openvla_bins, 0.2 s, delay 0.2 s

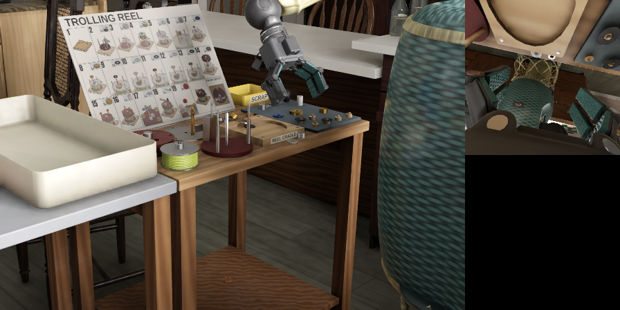R 156 -131 1539, 37 90 -23, 80 -18 57, 112. Camera 473, 1 -95 -33

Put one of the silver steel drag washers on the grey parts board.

126 136 125 124 126 124 163
